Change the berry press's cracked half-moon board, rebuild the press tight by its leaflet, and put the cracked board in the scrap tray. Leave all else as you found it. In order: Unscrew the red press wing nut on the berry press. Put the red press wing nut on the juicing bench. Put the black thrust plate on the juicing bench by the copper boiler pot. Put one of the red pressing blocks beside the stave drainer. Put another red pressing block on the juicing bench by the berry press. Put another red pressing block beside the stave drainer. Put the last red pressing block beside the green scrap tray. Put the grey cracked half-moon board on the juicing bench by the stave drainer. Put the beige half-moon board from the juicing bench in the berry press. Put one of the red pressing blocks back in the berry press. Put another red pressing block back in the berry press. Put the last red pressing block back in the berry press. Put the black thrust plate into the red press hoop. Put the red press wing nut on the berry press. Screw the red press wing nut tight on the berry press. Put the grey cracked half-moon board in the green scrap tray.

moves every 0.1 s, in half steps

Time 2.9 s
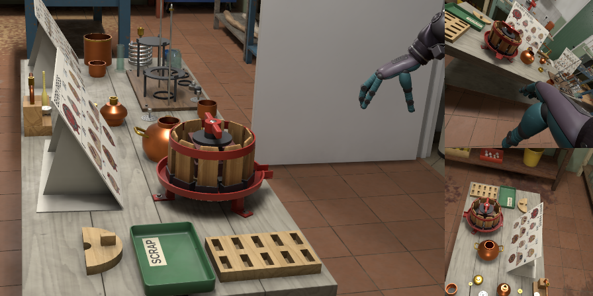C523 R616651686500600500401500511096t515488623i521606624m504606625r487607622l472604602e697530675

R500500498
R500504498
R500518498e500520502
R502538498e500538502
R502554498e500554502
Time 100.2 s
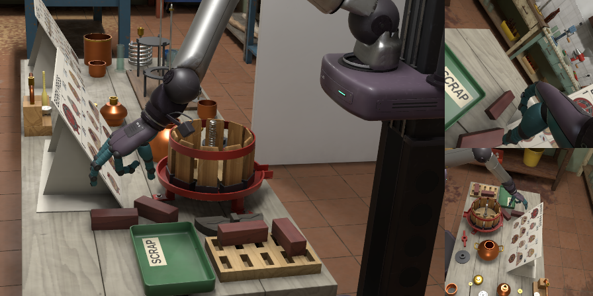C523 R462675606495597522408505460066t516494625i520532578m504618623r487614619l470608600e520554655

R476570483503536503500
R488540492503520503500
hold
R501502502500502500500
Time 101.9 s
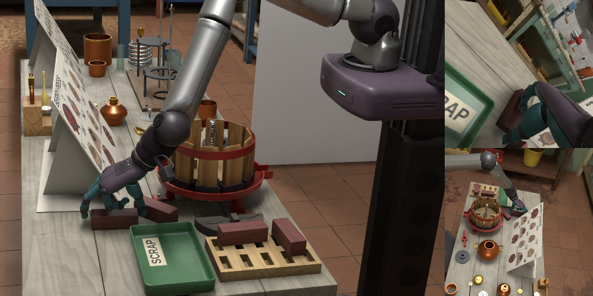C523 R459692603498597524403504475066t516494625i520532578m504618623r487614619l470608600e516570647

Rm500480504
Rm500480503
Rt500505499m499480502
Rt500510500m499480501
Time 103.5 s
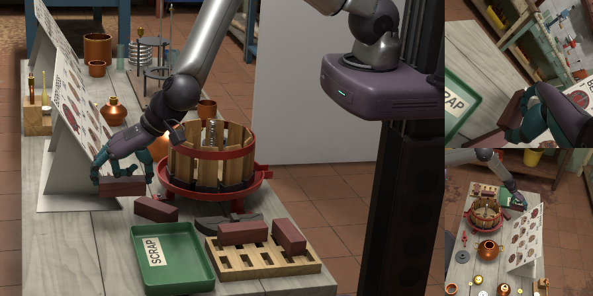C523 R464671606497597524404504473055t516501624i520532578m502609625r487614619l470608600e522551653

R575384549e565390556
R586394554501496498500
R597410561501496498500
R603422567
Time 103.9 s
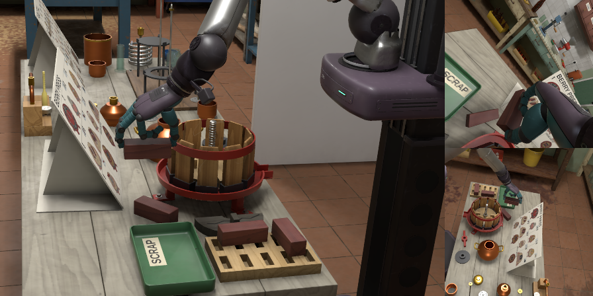C523 R477652615497597524404504471055t515501624i520532578m502609625r487614619l470608600e534532662

R612438572501496498500
R616450575
R620464576501496498500
R616474573
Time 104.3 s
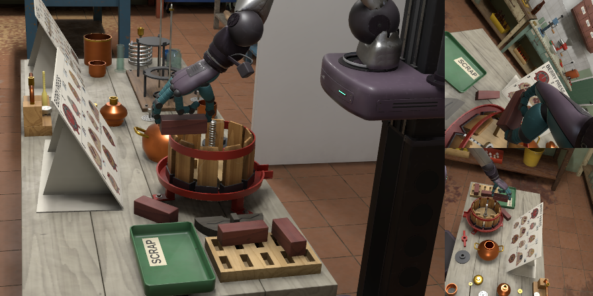C523 R496643627496597524405504469055t515501624i520532578m502609625r487614619l470608600e551519668

R604484565
R584492554500498500500
R555496534
R528500518
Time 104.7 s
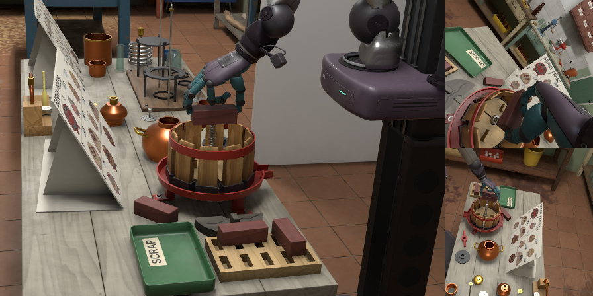C523 R511641636495597524405504468055t515501624i520532578m502609625r487614619l470608600e564512671

hold
R503500503501500498500
hold
hold
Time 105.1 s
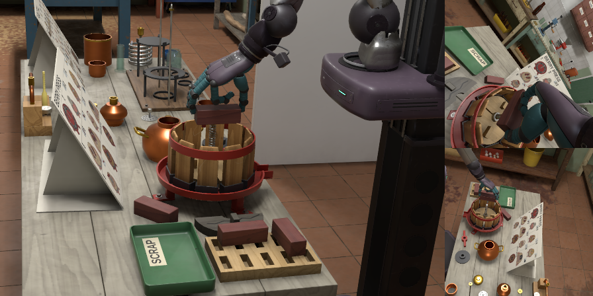C523 R512641637496597524406504467055t515501624i520532578m502609625r487614619l470608600e565512671

hold
R502524499500498500500
R502550499500494500500e426536512
R502576499
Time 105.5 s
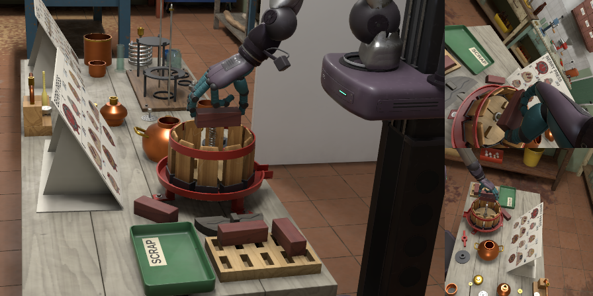C523 R512644637496597525406505466055t515501624i520532578m502609625r487614619l470608600e560514671

R500586500
R500590500
R502590501
R504588501
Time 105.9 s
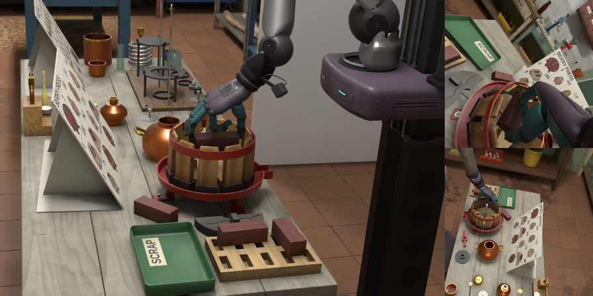C523 R512659636496597524406505465055t515501624i520532578m502609625r487614619l470608600e540527672

R503582503e412590504
R502566501e430576503
R502550501e451558503
R502528501e475534499
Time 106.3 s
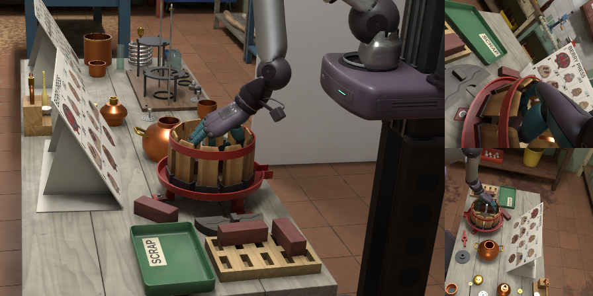C523 R512672636496597524406505465055t515501624i520532578m502609625r487614619l470608600e527540672

Re490516499
hold
hold
Rt502491500m500504500
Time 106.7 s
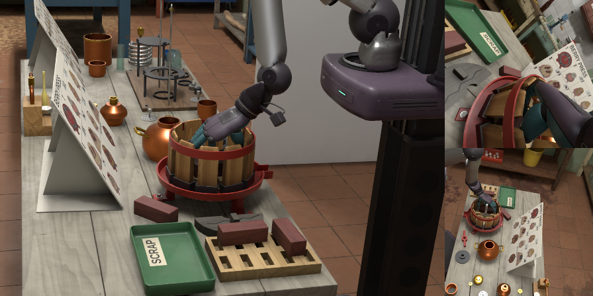C523 R512673636495597524406504465055t515501624i520532578m502609625r487614619l470608600e526542672

R501500502t504485498m500514496
Rt506487498m500517494
Rt502491498m500512496
Rt498501501m501500500
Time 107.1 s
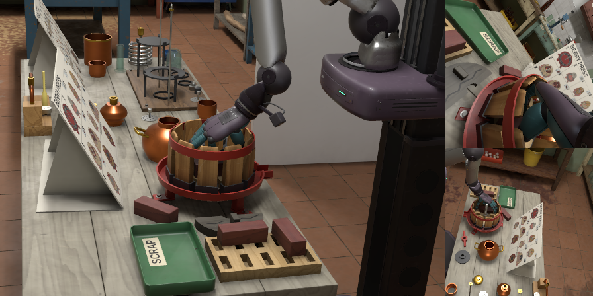C523 R512674637496597524406505465075t520487623i520532578m502622622r487614619l470608600e526542672

Rt495505502m502495503
Rt496507502m503491504
Rt499504501m502494502
Rt501502500m500500499
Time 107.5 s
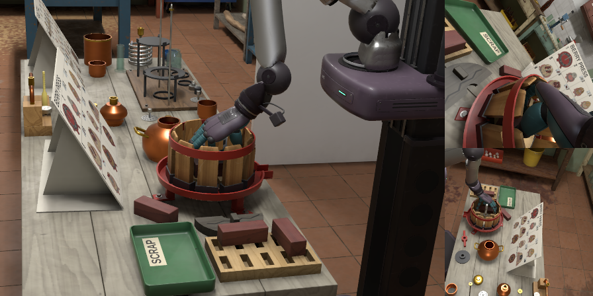C523 R512673636496597524406505465066t515493625i520532578m504615625r487614619l470608600e526542672

hold
Rm500503499
hold
hold
R502462501
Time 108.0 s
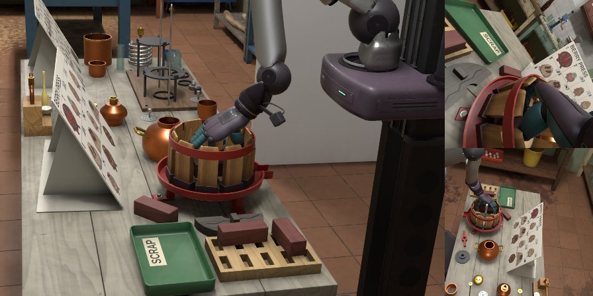C523 R512673636496597524406505465067t516493624i520532578m504618624r487614619l470608600e526542672

R502424501
R502388501499498502500
R507380496498492499500
R525402472498468499500
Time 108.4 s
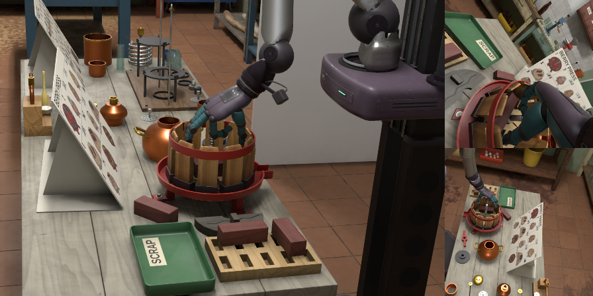C523 R512658636495597524407504464067t516493624i520532578m504618624r487614619l470608600e541526672

R545438444500444500500e574446505
R563484420500426500500e511492505
R570518410500418500500e462526503
R571538406500418500500e432550497
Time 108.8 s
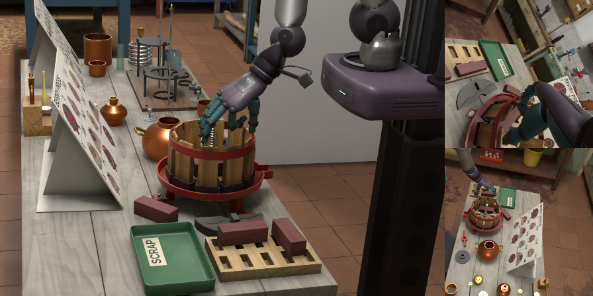C523 R520652625487597521426504432067t516493624i520532578m504618624r487614619l470608600e548520673

R571548406498416499500e417564491
R570554408498416499500e415574484
R570558410498416499500e417578476
R569560412498418499500e422584467
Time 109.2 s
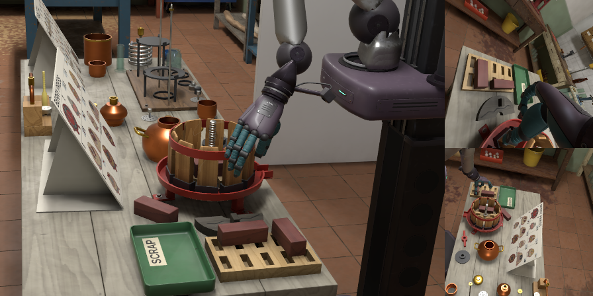C523 R532661609479597512467505406067t516493624i520532578m504618624r487614619l470608600e535531670

R567562413498418499500e429584457
R566562415498418499500e437584451
R563562418498420499500e447582445
R556556429498428499500e459574447
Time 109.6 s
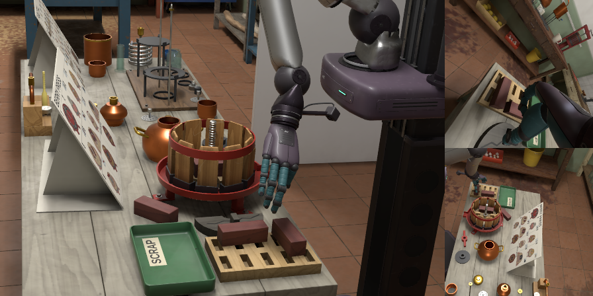C523 R543671593476597501515505401067t516493624i520532578m504618624r487614619l470608600e525545661

R546548442500442500500e469560456
R529530465500462500500e484540468
R515514484
hold
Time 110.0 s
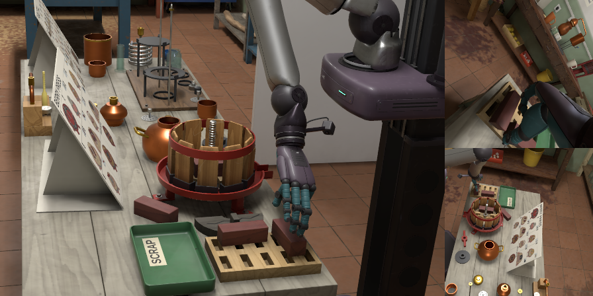C523 R549678585476597495541505409067t516493624i520532578m504618624r487614619l470608600e521552654

R502500501
hold
hold
R501518502
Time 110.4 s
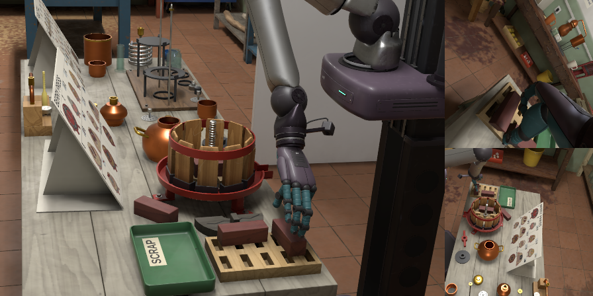C523 R549678585476597494541505409067t516493624i520532578m504618624r487614619l470608600e521553654

R499536502500502500500
R499546502
R502542501
R503528503
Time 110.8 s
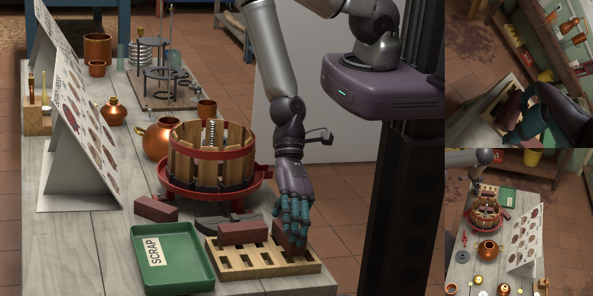C523 R548684585477597495540505408067t516493624i520532578m504618624r487614619l470608600e518559653

R501514502
hold
hold
hold
Rt500508500m500490501
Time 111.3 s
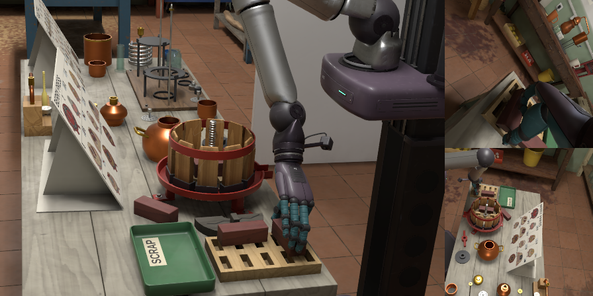C523 R548686585476597495540505408066t516494624i520532578m504618624r487614619l470608600e517561652

Rm500481504
Rt500506500m500480503
Rt500504500m499480502
Rt500509501m499480501
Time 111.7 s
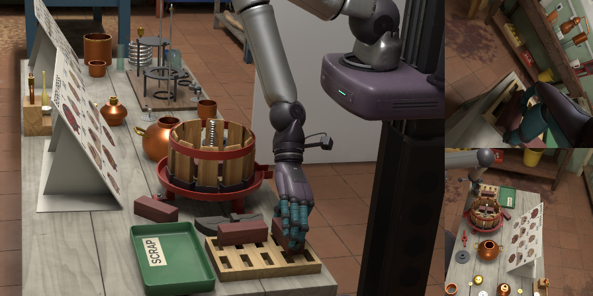C523 R548686585476597495540505408058t518496624i520532578m503605626r487614619l470608600e517561652

Rt499515501m500480501
Rt497520501
Rt496525501
Rt496529500
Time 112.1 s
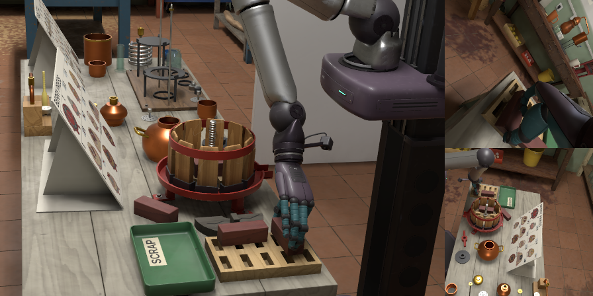C523 R548686585476597495540505408057t516497624i520532578m502605626r487614619l470608600e517561652

hold
hold
R494462513500488500500
R486424525498474499500
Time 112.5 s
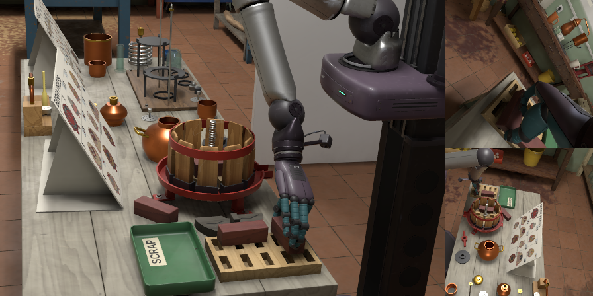C523 R548683585477597494543505410055t515500624i520532578m502608626r487614619l470608600e518560653

R472394548498458499500
R460388567500448500500
R449392583500440500500e536444656
R442398592502438501500e540462651
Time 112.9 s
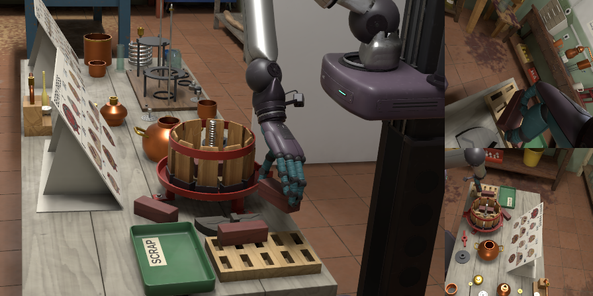C523 R541665596479597487568504427055t515500624i520532578m502608626r487614619l470608600e523547674

R439404597500438500500e542478641
R436412600500438500500e541488618
R432420605501438498500
R429428609501438498500
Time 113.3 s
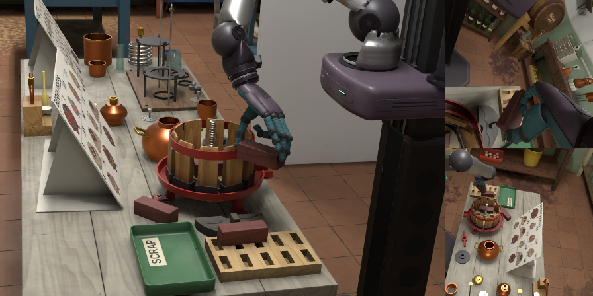C523 R531650612485597480590504456055t515500624i520532578m502608626r487614619l470608600e530544696

R426436612502438499500
R426446614502438501500
R424458618502436501500
R422468619501438498500
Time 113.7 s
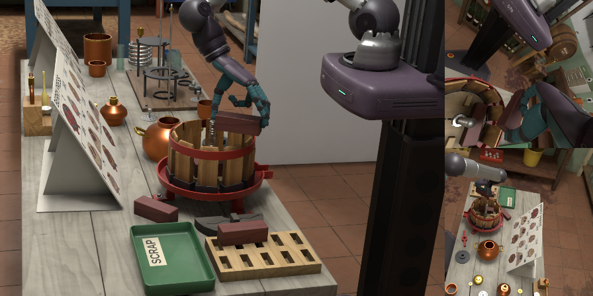C523 R518642631493597476600505491055t515500624i520532578m502608626r487614619l470608600e534545706

R422482619501438498500
R425492616502442499500
R435502602502448501500
R447506583502458501500
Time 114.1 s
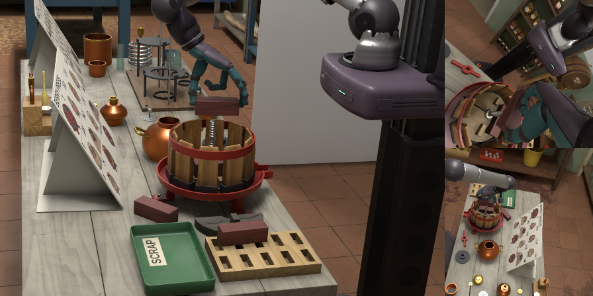C523 R506640650502597475597504524055t515500624i520532578m502608626r487614619l470608600e533548709

R467506551502472501500
R485504525
hold
hold
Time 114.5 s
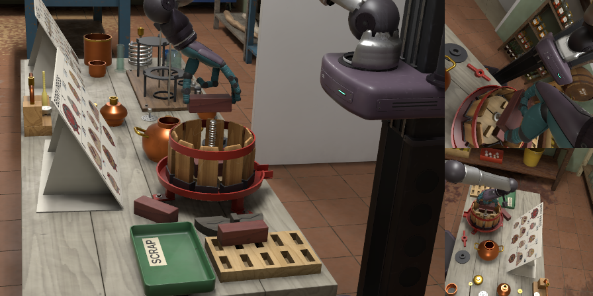C523 R503641655504597476594504533055t515500624i520532578m502608626r487614619l470608600e532550709

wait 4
R502498499
hold
hold
R502524501
R504550501500498500500
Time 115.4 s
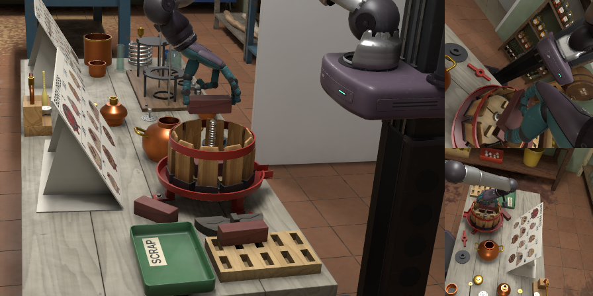C523 R503643655504597476594504533055t515500624i520532578m502608626r487614619l470608600e532550709

R504576501
R504584501
R504590501
R502590501
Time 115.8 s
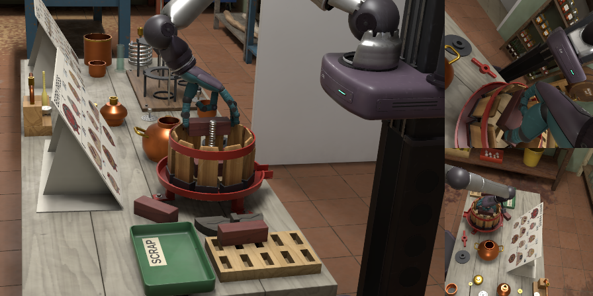C523 R503658655504597477594504534055t515500624i520532578m502608626r487614619l470608600e527558709

R502588501
R502580501
R504566501
R502548501
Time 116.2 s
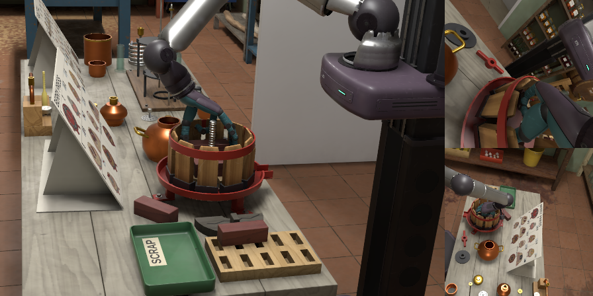C523 R503671655504597476594504534055t515500624i520532578m502608626r487614619l470608600e523567708

R502528501
hold
hold
hold
Rt504488499m500512497
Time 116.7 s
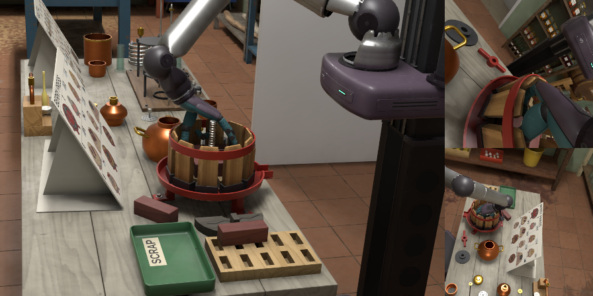C523 R503673655504597476594504534055t515500624i520532578m502608625r487614619l470608600e522569707

Rt507488499m500516496
Rt509488498m500518494
Rt501495499m501507498
Rt496502500m501497501
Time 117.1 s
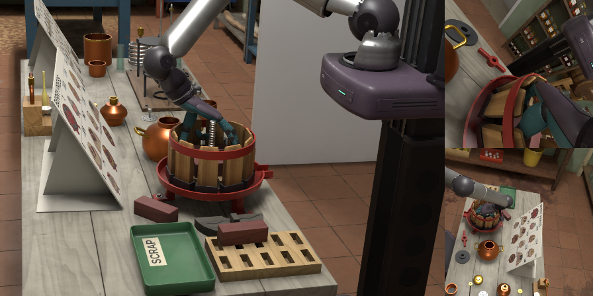C523 R503674655504597476594504534075t521488623i520532578m502624622r487614619l470608600e522569707

Rt492506501m502490503
Rm502490503
Rt497503500m501497501
Rm500502499
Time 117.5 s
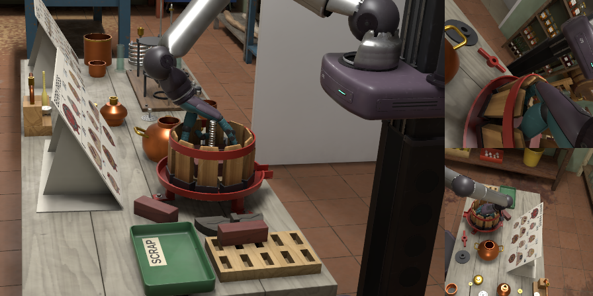C523 R503674655504597477594504534064t514494624i520532578m504615624r487614619l470608600e522569707

Rm500503499
hold
Rm500501500
Rm500501500
hold
R502478501
R502442501e516470509
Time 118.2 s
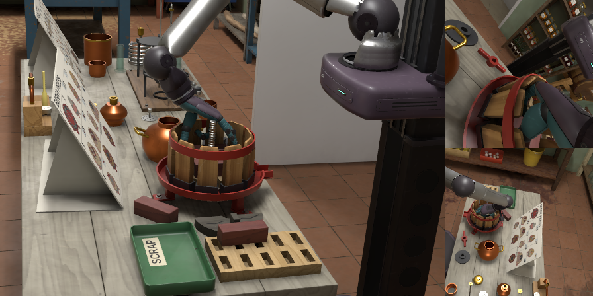C523 R503673655504597476594504534066t514494624i520532578m504618623r487614619l470608600e522568707

R501404498
R501380498500502500500
R489380480502510501500
R470398452504522501500
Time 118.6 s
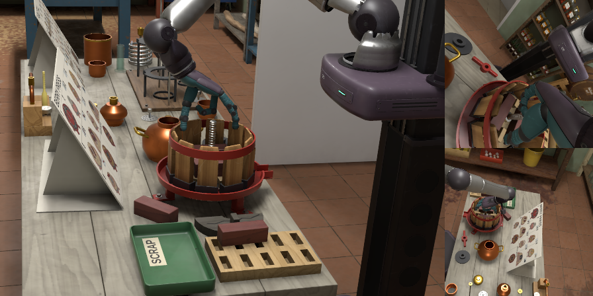C523 R503655654503597477595504532066t514494624i520532578m504618623r487614619l470608600e527558708

R448424420506532500500
R435448400508538500500
R429474392508540500500
R430500390508542500500
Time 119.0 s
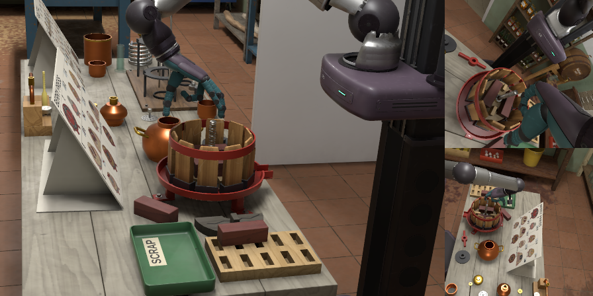C523 R492645639499598481599503513066t514494624i520532578m504618623r487614619l470608600e523556698

R432530397508542500500
R438562405509542498500
R447588422507540498500
R461610439507540498500
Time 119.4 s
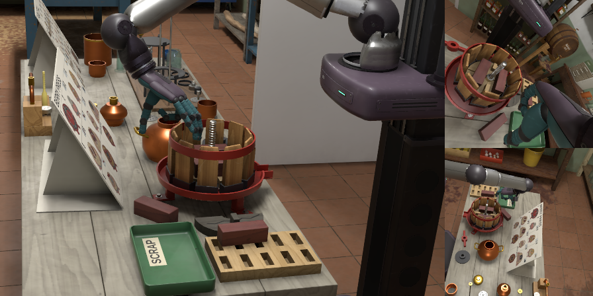C523 R481653623497599487599502488066t514494624i520532578m504618623r487614619l470608600e515567684

R472622459506540500500
R483628472508540500500e478588475
R490622485506538500500
R494606492505532497500
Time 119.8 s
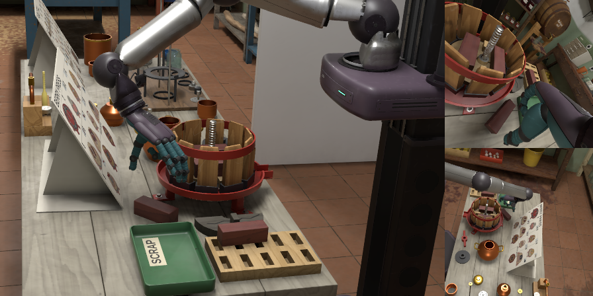C523 R477674617496600492594502466066t514494624i520532578m504618623r487614619l470608600e511581678

R499578496502524499500
hold
R502516501
R501502502
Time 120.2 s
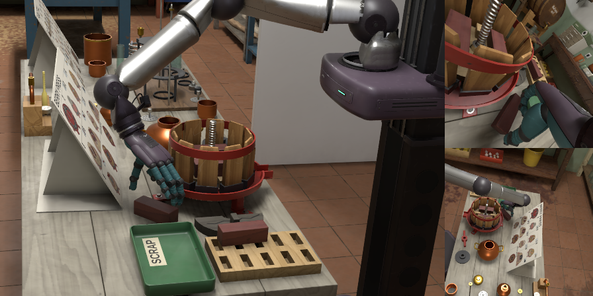C523 R477684616496600494590501456066t514494624i520532578m504618623r487614619l470608600e510588678

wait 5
R501498502
hold
hold
R501516502
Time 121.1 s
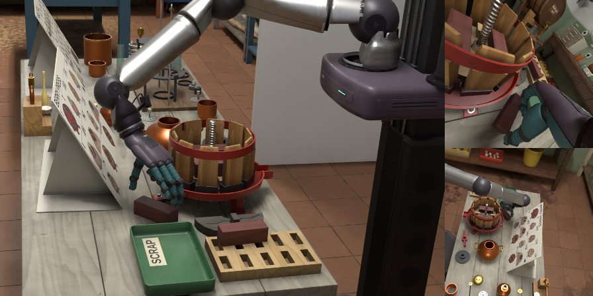C523 R477684616496600494590501456066t514494624i520532578m504618623r487614619l470608600e510588678

R501536502502502501500
R501548502
R503544503
R501528502
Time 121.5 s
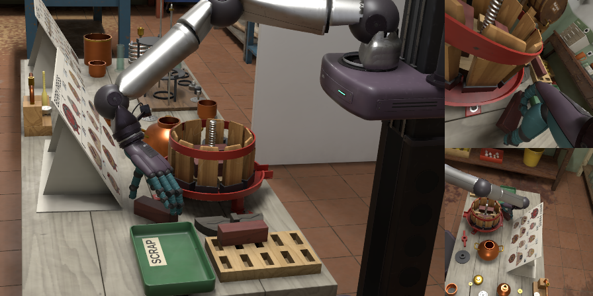C523 R476690617495600495590502455066t514494624i520532578m504618623r487614619l470608600e510592676

hold
hold
hold
Rt501507500m500491501
Rm500482504
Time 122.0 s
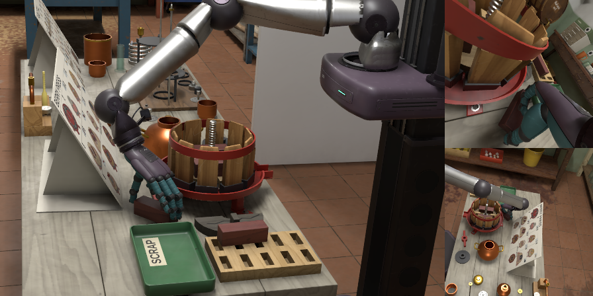C523 R477692617495600495590502455063t514496624i520532578m504616624r487614619l470608600e510593676

Rm500480503
Rt500504501m500480502
Rt500507501m500480501
Rt500513502m500480501
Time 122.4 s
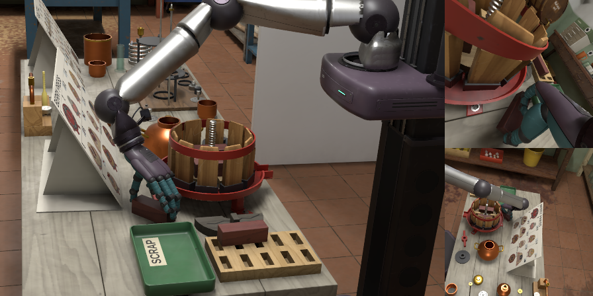C523 R477692617495600495590502456058t516495624i520532578m503604626r487614619l470608600e510593676

Rt500520502m501480501
Rt500526501
Rt501532499
hold
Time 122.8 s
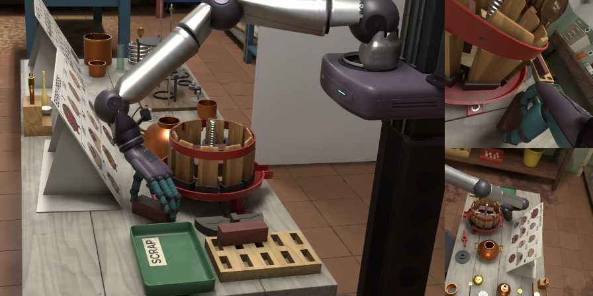C523 R476692617495600495590502455056t517498624i520532578m503606626r487614619l470608600e510593676

hold
hold
hold
R502460501500508500500
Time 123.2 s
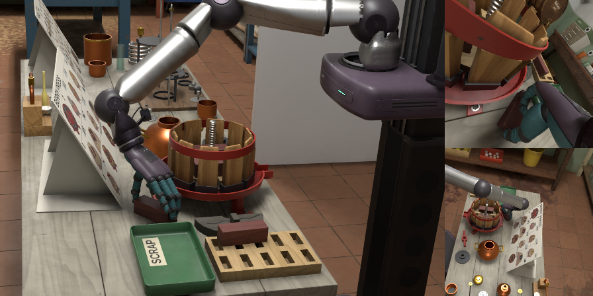C523 R476692617495600495590502455055t518501624i520532578m503609625r487614619l470608600e510593676

R504418501498514499500
R505380504498524499500
R510364509500530500500
R515360513500534500500
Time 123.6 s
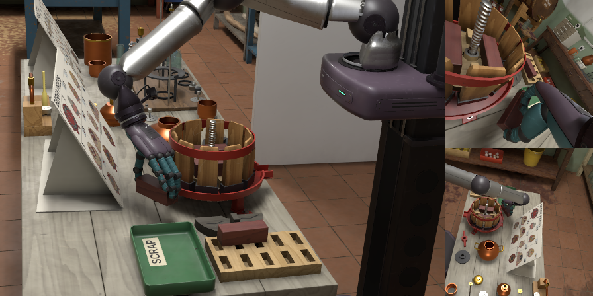C523 R477676617495600495584502445054t518501624i520532578m503609625r487614619l470608600e512580683

R524360519500536500500
R537368531498536499500
R552378544498536499500
R570398560501534498500
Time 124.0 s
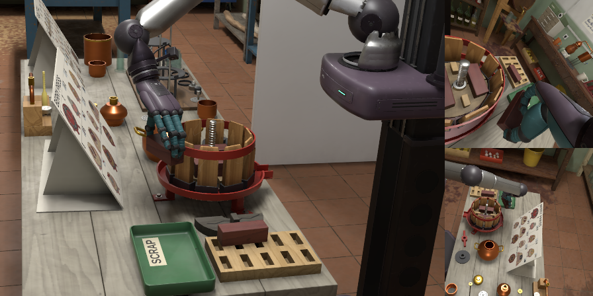C523 R482653622493600496570502429054t518501624i520532578m503609625r487614619l470608600e520560694

R584418570501534498500e591404589
R595442582501534498500
R602460586498536499500
R606476589500534500500
